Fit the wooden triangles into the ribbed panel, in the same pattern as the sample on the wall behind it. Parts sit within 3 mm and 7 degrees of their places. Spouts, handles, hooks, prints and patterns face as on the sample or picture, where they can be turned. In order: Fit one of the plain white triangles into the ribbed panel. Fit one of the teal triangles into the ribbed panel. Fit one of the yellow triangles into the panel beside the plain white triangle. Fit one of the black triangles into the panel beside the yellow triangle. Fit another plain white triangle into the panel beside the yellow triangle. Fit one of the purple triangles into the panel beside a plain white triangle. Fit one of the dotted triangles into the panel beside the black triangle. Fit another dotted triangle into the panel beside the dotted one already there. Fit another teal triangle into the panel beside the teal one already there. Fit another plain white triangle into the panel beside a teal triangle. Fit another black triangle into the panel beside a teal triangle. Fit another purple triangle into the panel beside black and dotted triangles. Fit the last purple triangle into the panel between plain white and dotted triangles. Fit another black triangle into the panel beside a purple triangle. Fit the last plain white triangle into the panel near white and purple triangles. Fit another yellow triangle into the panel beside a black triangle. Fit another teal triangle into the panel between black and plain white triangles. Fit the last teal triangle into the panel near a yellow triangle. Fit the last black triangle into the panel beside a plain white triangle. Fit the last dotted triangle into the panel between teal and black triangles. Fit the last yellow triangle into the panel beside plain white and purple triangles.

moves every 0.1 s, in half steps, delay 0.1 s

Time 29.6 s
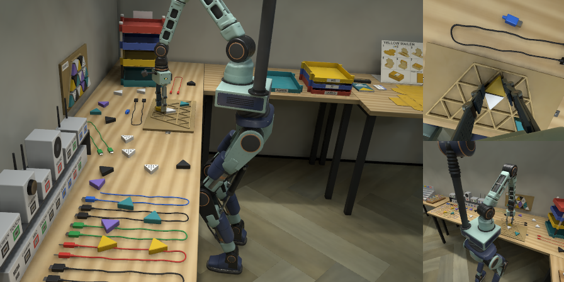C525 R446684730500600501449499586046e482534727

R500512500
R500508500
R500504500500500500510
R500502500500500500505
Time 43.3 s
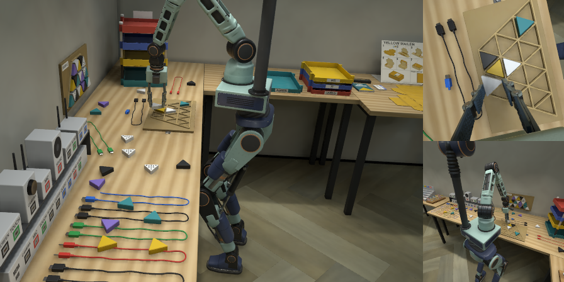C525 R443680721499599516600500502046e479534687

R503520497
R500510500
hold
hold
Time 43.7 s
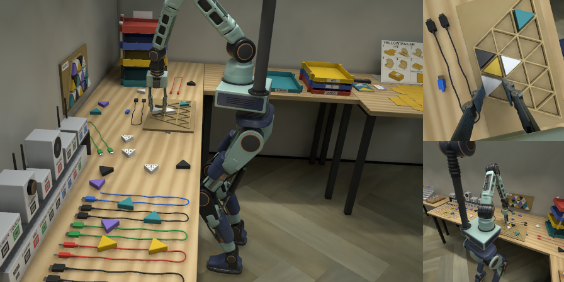C525 R443683720500599516600500502046e477536687

hold
R500506500500502500500
R500512503
R500514503500500503500
R500514500
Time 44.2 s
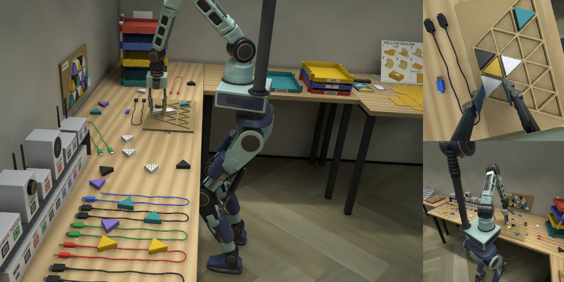C525 R443685721499599516600500501046e476537688

R500510500
R500506500500500500510
R500502500500500500505
hold
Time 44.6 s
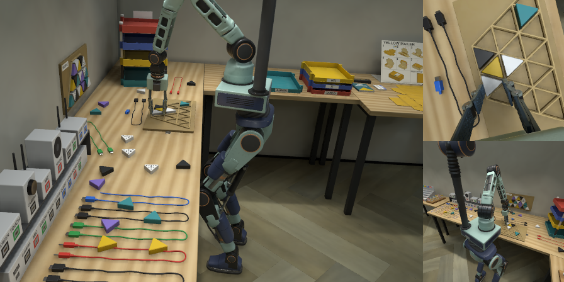C525 R443687720498599516600501501050e475538689

hold
R500498500
R500488500
R496474501500500500512
R474464511499496499500
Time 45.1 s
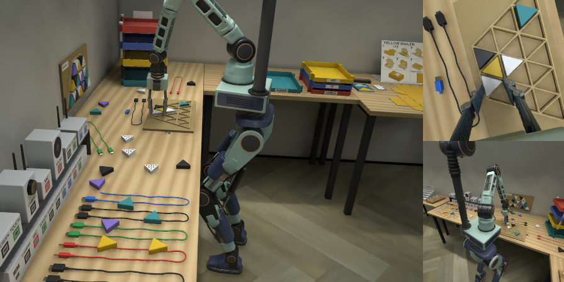C525 R443685720498599516600501501052e475537688

R448460521497490500500
R424470533496482498500e492502541
R411486540496476498500
R403496543494474500500
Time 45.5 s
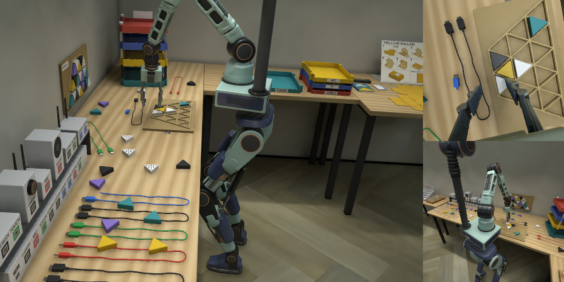C525 R433678725498599514600501509064e477535693

R400500542494472500500
R401500544494470500500
R403502543494470500500
R403502543494472500500
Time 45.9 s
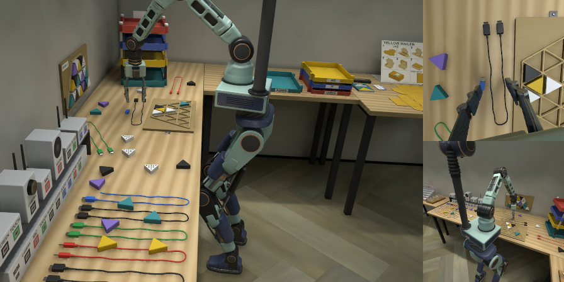C525 R409677736497600509595500532064e466546707

R401502541494472500500
R401502541494470500500
R403504543494470500500
R408510540494472500500
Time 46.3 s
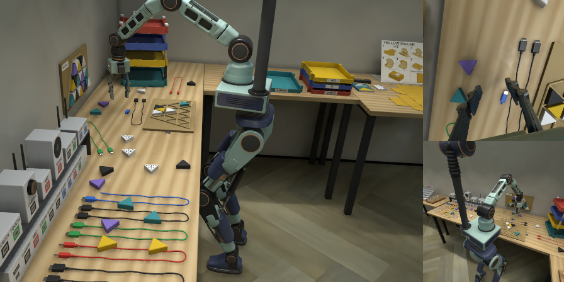C525 R387677745498600504585499553064e457563718

R416516536497472500500
R438526525497476500500
R460532516497480500500
R479528509499488501500
